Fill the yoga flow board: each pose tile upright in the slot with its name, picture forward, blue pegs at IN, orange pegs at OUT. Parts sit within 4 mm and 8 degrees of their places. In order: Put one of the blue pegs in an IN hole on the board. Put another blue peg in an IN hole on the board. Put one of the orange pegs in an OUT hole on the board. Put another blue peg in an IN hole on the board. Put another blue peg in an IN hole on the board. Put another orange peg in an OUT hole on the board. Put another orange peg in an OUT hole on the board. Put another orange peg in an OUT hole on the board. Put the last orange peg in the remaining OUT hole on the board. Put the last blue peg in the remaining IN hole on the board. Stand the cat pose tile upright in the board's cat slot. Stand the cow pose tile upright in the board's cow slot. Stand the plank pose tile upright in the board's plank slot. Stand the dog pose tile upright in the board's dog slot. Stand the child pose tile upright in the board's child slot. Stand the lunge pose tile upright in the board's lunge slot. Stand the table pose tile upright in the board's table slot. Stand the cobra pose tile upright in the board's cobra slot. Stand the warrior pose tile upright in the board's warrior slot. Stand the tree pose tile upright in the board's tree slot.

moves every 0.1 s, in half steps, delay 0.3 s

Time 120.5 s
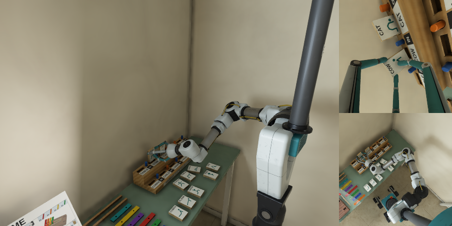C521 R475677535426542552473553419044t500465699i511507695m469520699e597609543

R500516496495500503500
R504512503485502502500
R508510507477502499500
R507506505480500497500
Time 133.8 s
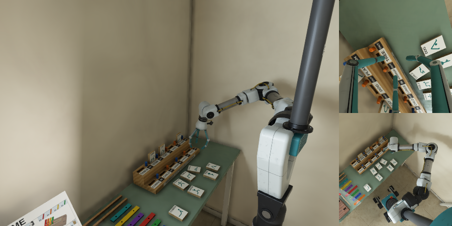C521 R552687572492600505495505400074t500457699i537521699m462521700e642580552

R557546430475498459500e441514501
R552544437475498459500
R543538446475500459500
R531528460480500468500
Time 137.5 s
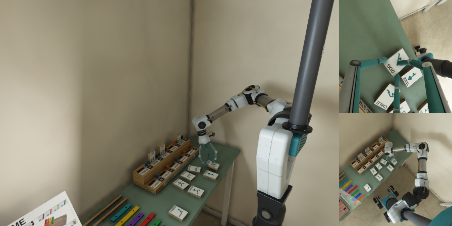C521 R569701552525596486495487401044t500465699i513507695m472522699e630584552

R427444524530498543500e551488497
R425450525530498543500e542496497
R423452526529498544500e535500497
R421456527529498544500
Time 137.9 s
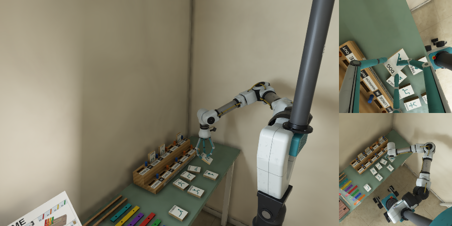C521 R557691557501600503498503400045t500465699i513507695m470521699e640580552

R422456529529498544500
R422458529530498543500
R421458530530498543500
R418460529531498544500
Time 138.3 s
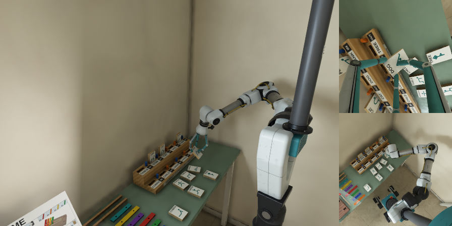C521 R543683563477595519496519402045t500465699i513507695m470521699e645581552

R419460531531498544500
R419462531531498544500m512480495
R415466533530498543500
R411474533530496545500
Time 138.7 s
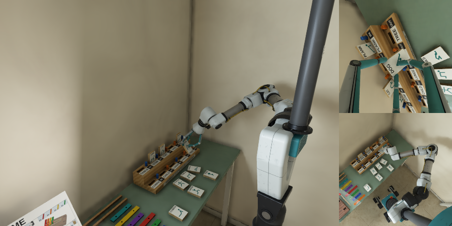C521 R528676570455583534490534406045t500465699i513507695m470521699e646586552

R415494533531496544500e477578496
R430522527531498544500e484596491
R454540516527498537500
R475542505520498528500
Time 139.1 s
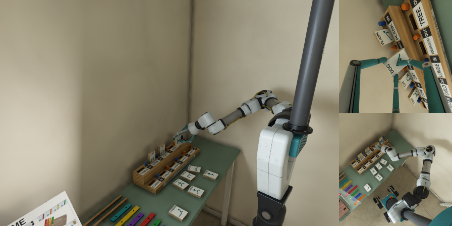C521 R512671577437563546482546413045t500465699i513507695m469520699e644596552

R490528499512498518500
R496512497
R498502496503498505500
hold
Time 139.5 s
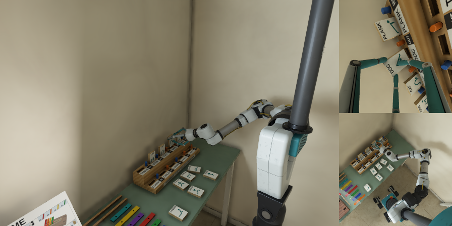C521 R506676580428545552474552419045t500465699i513507695m469520699e642610550

hold
hold
R502502495503498501500
R502506492504496500500
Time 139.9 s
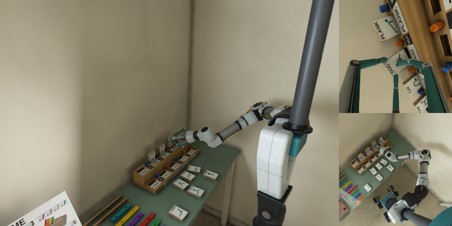C521 R505677580426542552473552419045t500465699i513507695m469520699e642611550

R501514490
R499516489503498501500
R497518490499498503500
R498516496495500503500
R504512503485500502500
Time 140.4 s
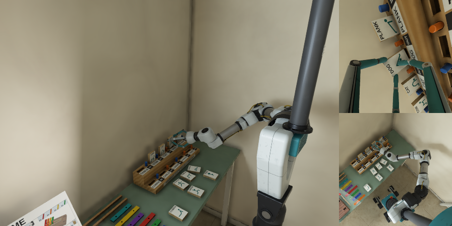C521 R506678579425542552474554420045t500465699i513507695m469520699e642613549

R507508508477500499500
R507504505480500497500
R504500503487500498500
hold
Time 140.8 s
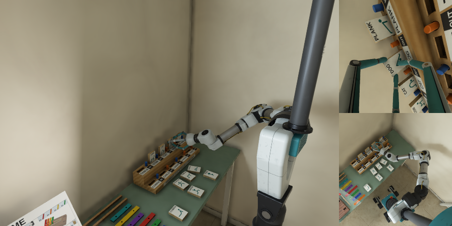C521 R506682579425543550474550417045t500465699i513507695m469520699e643614549

hold
hold
R501492497494500489500t500510499m511488497
R501488497488500479500t500503500m504495499
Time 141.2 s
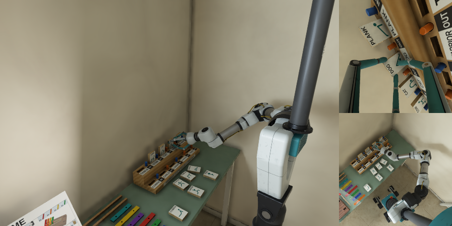C521 R506683580425548546474544414045t500465699i513507695m469520699e643612549

R499486498482500471500t500499500m499500500
R498486496479500466500t500499500i501501500m499500500
R498484496478500464500t500498500i502501500m499500500
R501482497481500465500t500498500i503502500m498501500
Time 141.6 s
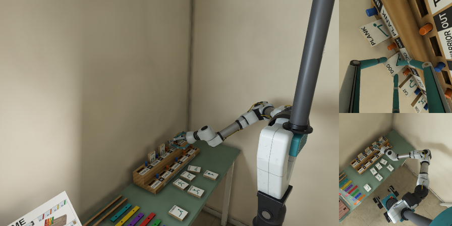C521 R507682580430556544478541412047t500464699i513507695m468521700e641606551

R510472492485500472500t500494500i508505501m495502500e472426504
R520458487489498476500t500492500i517510503m493503500e498440501
R535434481490492474500t500495500i519511503m496501500e512438500
R545412473489488467500t500499500i514508502m499499500
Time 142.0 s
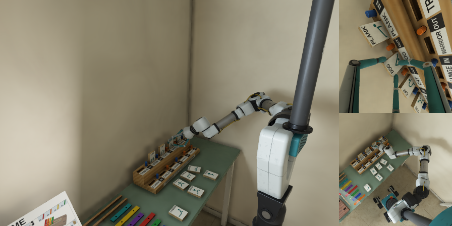C521 R507681579441572536485534407054t500460699i517510695m465522700e634592553

R556394465488484461500t500502500i507504501m502498500
R564390451486484458500i503502501
R573408434485484456500
R579436420484482454500
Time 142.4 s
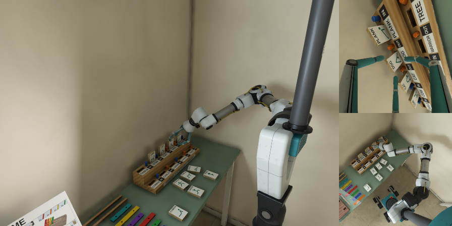C521 R513671577450581530494531405074t500455699i535520699m461523700e636579552

R575484413484482454500
R567524410484482454500
R555562413485484456500
R544582419485484456500e431504499
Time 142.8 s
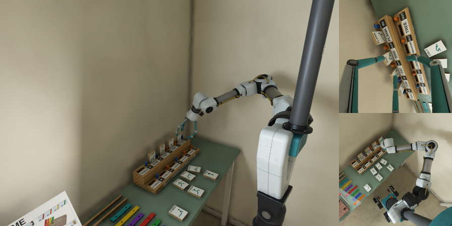C521 R526658566469593519510523403074t500457699i537522699m463522700e638566550

R535598431485484456500
R525606443486484458500
R517616456486484458500
R510620469486482458500e384562489
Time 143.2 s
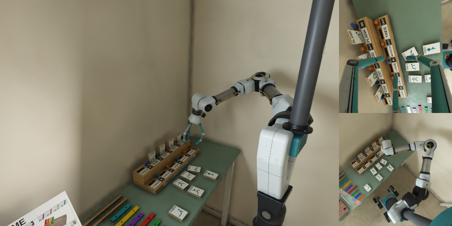C521 R537668551492599509523511403074t500457699i537522699m463522700e628566550

R502614483486482458500
R495602491487484459500
R494576497492488468500
R495550496494492481500
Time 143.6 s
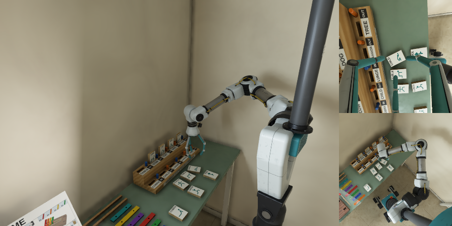C521 R541688544516599501533495406074t500457699i537522699m463522700e609575548

R498524496497494490500
hold
hold
hold
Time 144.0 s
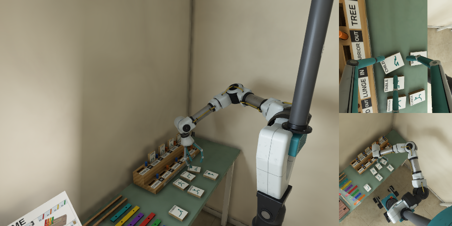C521 R542700544533594497538484409074t500457699i537522699m463522700e597584545

hold
R500510500502502499500e491504496
R500524500
R500534500
R499534498t500503500i498499500m502499500
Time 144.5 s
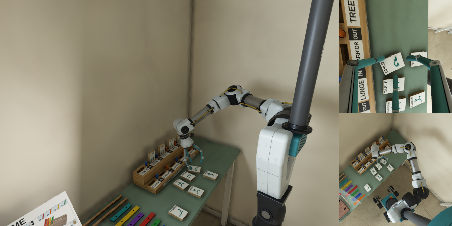C521 R542701544534594497539483409074t500457699i537522699m463522700e596584544

R499526498t500508500i493496500m507496500
R501520497t500512500i490494500m510494500
Rt500512500i490494500m511494500
Rt500498500i490494500m499500500
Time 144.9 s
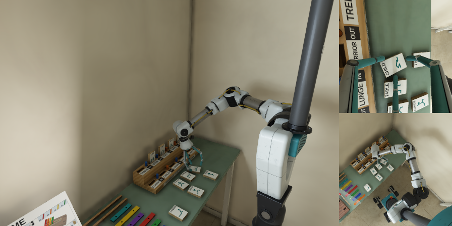C521 R542706544534594497538483409071t500459699i536521699m464521700e594588544

Rt500504499i496498499m506493498
Rt500510498i493496497m513488496
Rt500516497i489494496m519487495
Rm517486496
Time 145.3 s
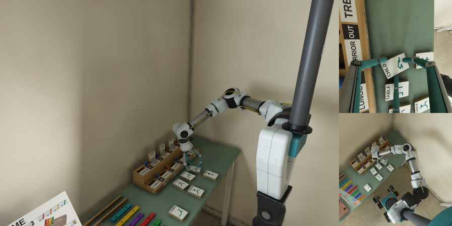C521 R542708544534594497538483409056t500463700i523513699m467521700e594589543

R500492496502500504500t500516497i493496498m517483496
R500482496504500507500m514480496
R499466494508502514500m513479496e545486519
R495450491514504526500e570478528
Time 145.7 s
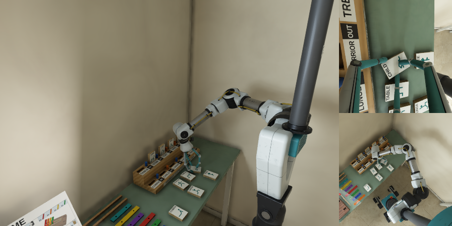C521 R542709544534594497538483409044t500466699i512507695m473523699e594589544

R488440482519504535500m512478495
R479436475520504541500
R467436470520504541500
R459442468520506541500
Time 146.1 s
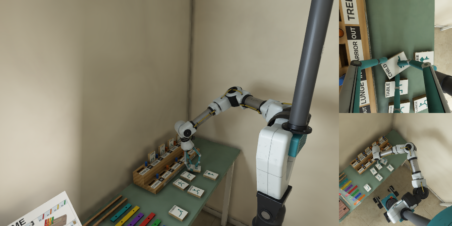C521 R541704544525597502538492408043t500466699i511507695m472523699e603584547

R454448466520506541500
R448452464521504543500
R446456464521504543500m513478495
R443460463521504543500
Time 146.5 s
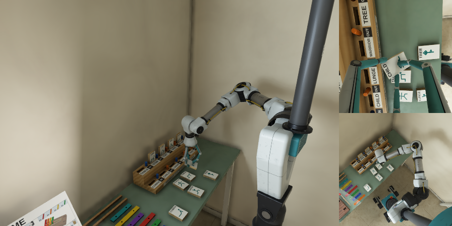C521 R534694540502599514535512407043t500465699i511507695m471522699e612580550

R443462463520504544500
R443462463521504543500m512478495
R441462464521504543500e496532502
R440464462521504543500e486534499
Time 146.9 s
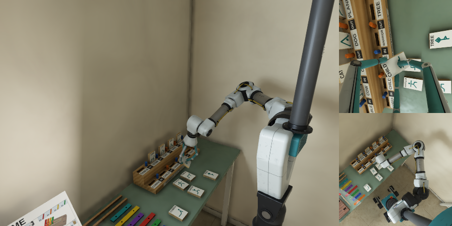C521 R523687536479594526528531409043t500465699i511507695m471522700e615581550

R437466464521504543500
R434470463521504543500
R432486464521504543500
R432506464521504543500
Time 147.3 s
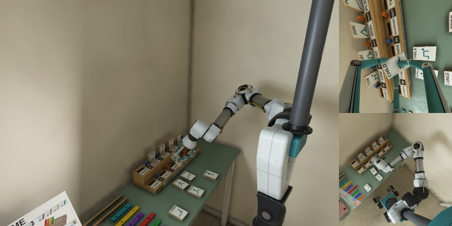C521 R512680531458583537516547413044t500465699i511507695m469521700e612587550

R440534469521504543500
R453560473521504543500e469628469
R470576482522504545500e490644465
R484580488522504545500e503646460
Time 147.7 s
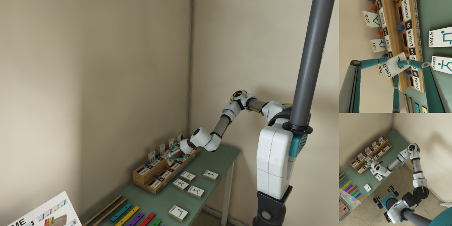C521 R500678526442566548501559419044t500465699i511507695m469521700e604599547

R493568492519504539500e514624463
R498548492514502529500e518592470
R499526494510500518500e516558480
hold
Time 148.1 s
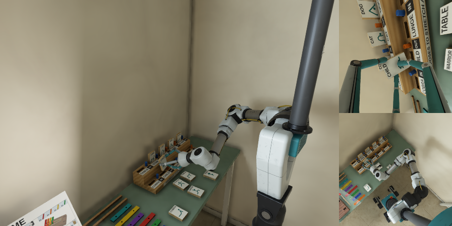C521 R494689525430544556483567427044t500465699i511506695m469521700e602622541

R501504497
hold
hold
hold
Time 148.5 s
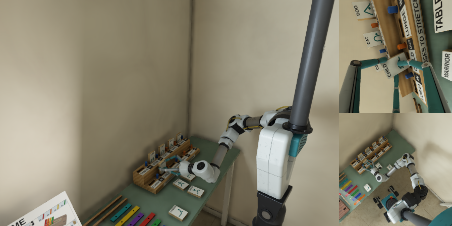C521 R493693524426533559476568431044t500465699i511507695m469521700e604629538

R502500495496502502500
R501504493493502504500
R500512491
R497516490
R497516490493502495500
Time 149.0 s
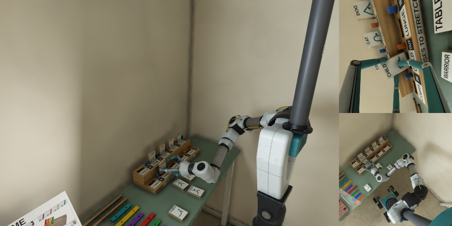C521 R493694524426533559475567430044t500465699i511506695m469521700e604630538

R499510494484504488500
R502506499472506483500
R506504503464506481500m512478495
R506502503472504486500
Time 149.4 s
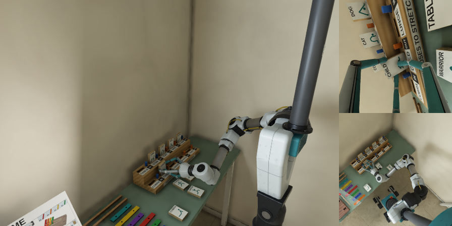C521 R493696523427536558474565428044t500465699i511507695m469521700e604631537

R503498501
hold
hold
hold
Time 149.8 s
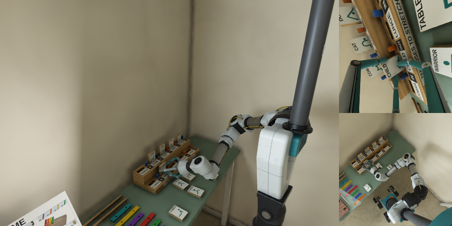C521 R494699524433551553478554419044t500465699i511507695m468520700e606628540

R501494497493502492500t501512498m512487497e492482507
R501492497488504482500t500504499m504495499
R498490496484504475500t500499500m499500500
R498488496483504473500t500498500i501501500m499500500
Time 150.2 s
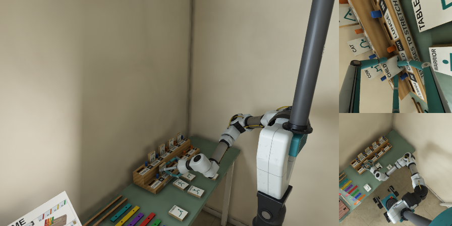C521 R494699524433553552478553418044t500465699i511507695m468520700e606627540

R496488497483504473500t500498500i502501500m498500500
R498486496483504473500t500498500i503502500m498500500
R502482492485504476500t500495500i508505501m495502500
R511476487487502480500t500492500i518510503m493503500
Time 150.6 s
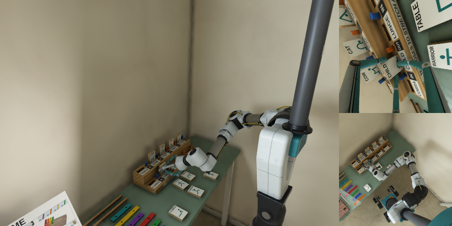C521 R495698523445569547484547413049t500462699i512507695m466522700e603621542

R524472478483502477500t500494500i521511504m495501500
R536470471477502471500t500499500i516509503m499499500
R547476461474502466500m502498500
R553484455473502463500m503498500
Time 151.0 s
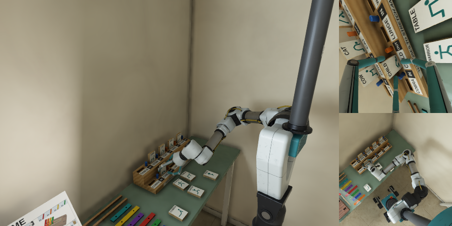C521 R497696522453578542488542410071t500455699i529517698m460524700e601615543

R555492454472502461500i502501500e495458507
R556498456470502462500
R554504457470502462500
R554508457470502462500
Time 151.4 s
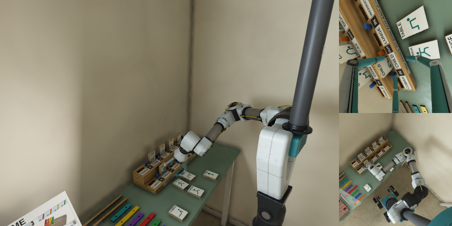C521 R506694514470591530494529405074t500456699i537521699m462522700e600608544

R552510458470502462500
R552510458470502462500
R551512460470502462500
R551514460472502461500
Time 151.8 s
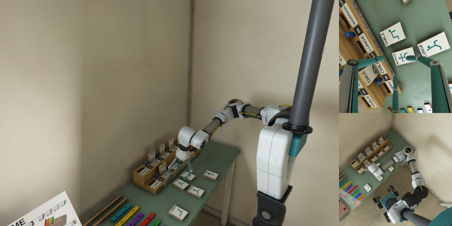C521 R516696507491599514497514401074t500456699i537522699m462522700e599605544

R551516460472500461500
R549516461470500462500
R544514464470502462500
R538512470471502464500e476514486
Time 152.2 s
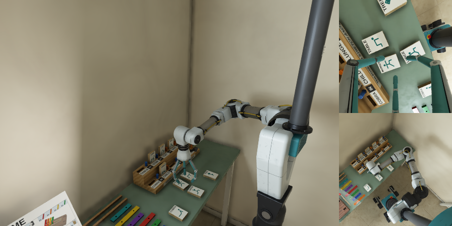C521 R526699499513599497498498400074t500456699i537522699m462522700e596605543

R526508477477502471500e476512486
R518504483485500481500
hold
R506500494497500495500
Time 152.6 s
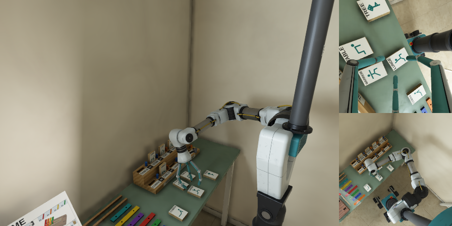C521 R534701493532593481495482402074t500456699i537522699m462522700e592608541

hold
hold
hold
R499510498
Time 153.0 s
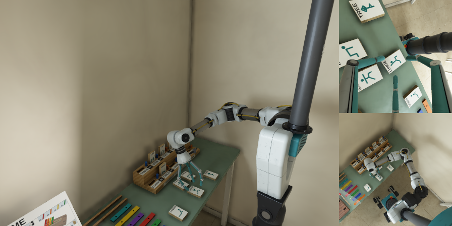C521 R536701492537590478494479403074t500456699i537522699m462522700e591609540

R499522498501502502500
R499532498
R501534497t500503500i498499500m503499499
R502528499t500508500i493496500m507496499
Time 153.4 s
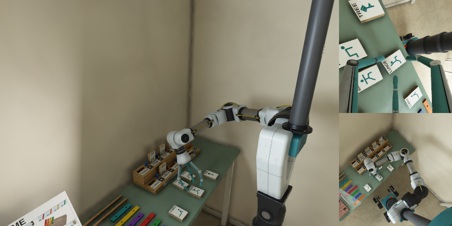C521 R536702492537590478494479403074t500456699i537522699m462522700e591610540

R501520497t500512500i490494500m510494500
R499510498t500512500i490494500m510494500
Rt500498500i490494500m498500500
Rt500503499i498499499m504495499
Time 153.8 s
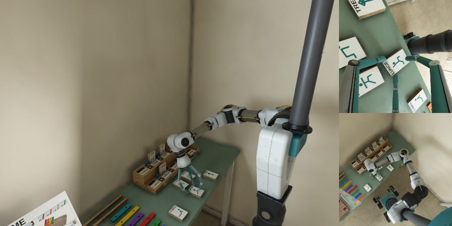C521 R536708492536591478493479403062t500463699i531518699m468520699e591613539

Rt500509498i494497498m510490497
Rt500516497i489494496m518487496
hold
R501492497502500504500t500516497i491495498m517483496
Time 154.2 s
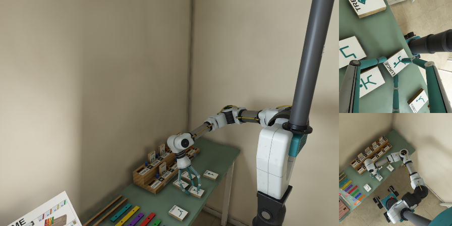C521 R536708492536591478493479403055t500464699i523514698m469520699e591613539

R501482497506500506500i496498499m514481495
R502466499510500515500m513480496
R504452503519500526500
R503442510525498537500m513479495
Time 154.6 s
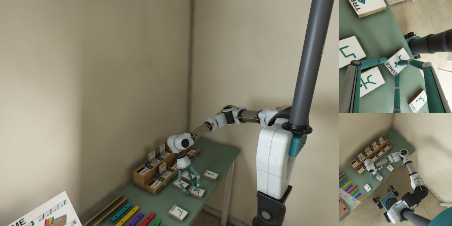C521 R536708492535591479493480402042t500466699i511507695m473523699e592612539

R498438522529498541500
R491440533529498541500
R485450543529498541500e558466527
R480460550529498541500m513478495
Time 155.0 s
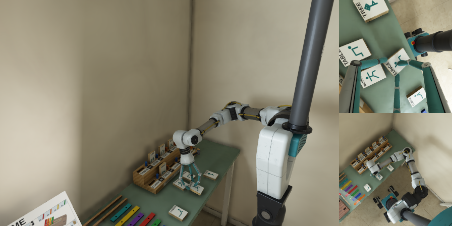C521 R535700495518598491497491400042t500466699i511507695m472522699e600607544

R478470555529498541500
R476478559529498544500
R473486563529498544500
R473490563530498543500
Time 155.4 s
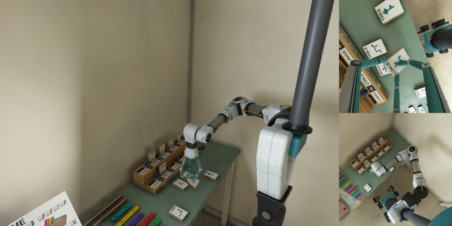C521 R530693504495600508498507400043t500466699i511507695m471522699e609602548

R471490564530498543500
R469492565530498543500m512478495
R470492567530498543500
R470492567530498543500
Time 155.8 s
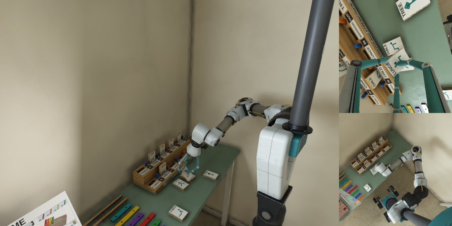C521 R524691516471593523495523403043t500466699i511507695m471522699e619605550

R469494567531498544500
R467496568531498544500e551540493
R467498568531498544500e545540491
R468504566531498544500
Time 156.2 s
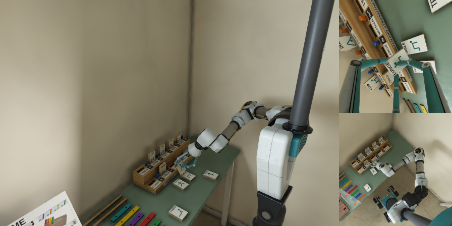C521 R517689529450578538489537408043t500466699i511507695m470521699e628612550

R470510558530498543500
R477514545527496537500
R484516529520498528500
R492512514514498517500
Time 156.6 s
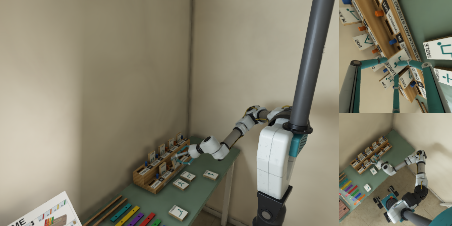C521 R511688541433556549479548415043t500466699i511507695m470521699e633619548

hold
hold
hold
R499498498
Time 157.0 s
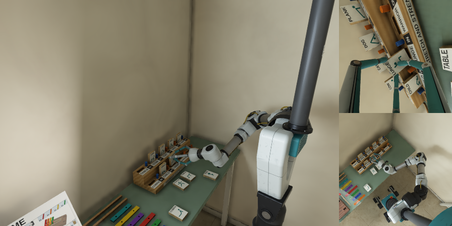C521 R508690546426542553473553420043t500466699i511507695m470521699e635625546

hold
R501498497
R500502496499500503500
R502506495
R500512491
R497516490
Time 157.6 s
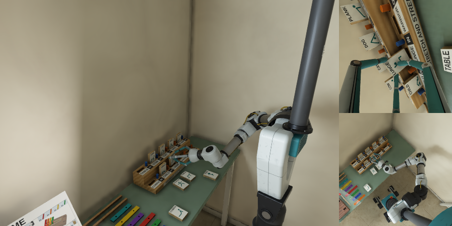C521 R508690546426542553473553420043t500466699i511507695m470521699e635625546

R498518492496500502500
R500516496495500503500
R504512503485500502500
R507510508477500499500
